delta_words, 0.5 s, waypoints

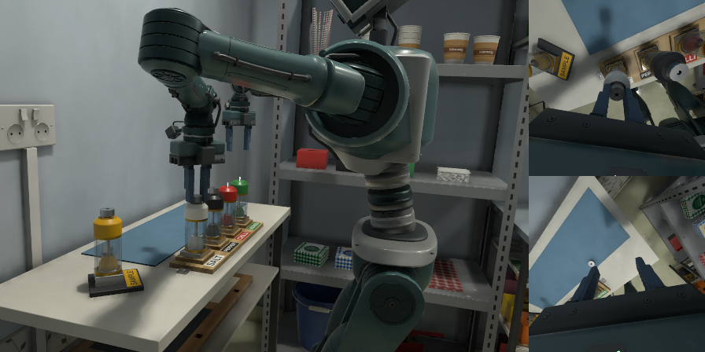R -81 163 1431, 0 100 -1, 72 0 69, 65. L -138 215 910, -1 100 0, 78 0 62, 23. Base. Camera 369, 1 18 98, 100 -5 0

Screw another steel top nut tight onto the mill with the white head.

R right 0 tipaway 0 L left 1 down 1 cw 21 close 23 B500500500
